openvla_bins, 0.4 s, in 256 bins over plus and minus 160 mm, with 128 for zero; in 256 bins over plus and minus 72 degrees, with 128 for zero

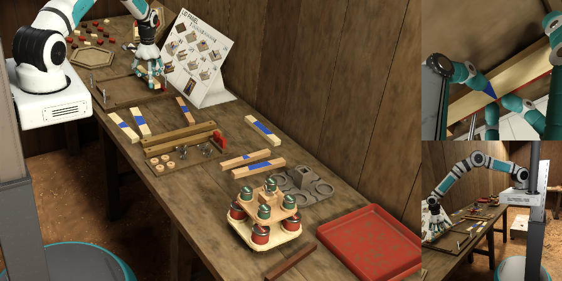R -265 -275 2112, -5 83 55, 86 -24 44, 26, tips 0 -22 133, 89 -29 145, 11 17 133, -12 17 133, -100 -33 140. Base. Camera 1827, 5 -83 -56

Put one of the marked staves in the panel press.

135 140 142 128 128 128 18 128 128 128 128 128 128 129 128 128 127 128 128 128 128 128 128 128 128
